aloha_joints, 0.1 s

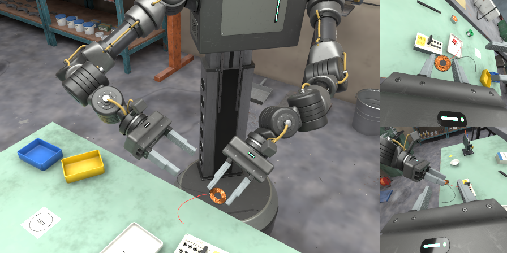R joints 37 54 -19 99 -57 5 -119, 617 -316 194, 59 71 -39, 77 -64 0, 64. L joints 60 -16 -43 49 -42 -30 -113, 669 -237 128, 40 -72 -56, -65 -66 38, 42. Torso joints 763. Camera 1167 -399 715, -78 14 -61, 18 98 0
[1.055, -0.272, -0.756, 0.849, -0.738, -0.520, -1.977, 0.38, 0.649, 0.938, -0.323, 1.723, -0.994, 0.091, -2.076, 0.58, 0.763]

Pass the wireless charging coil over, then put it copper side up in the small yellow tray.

[1.066, -0.279, -0.695, 0.828, -0.750, -0.521, -1.907, 0.33, 0.683, 0.869, -0.376, 1.671, -0.979, 0.045, -2.118, 0.58, 0.763]
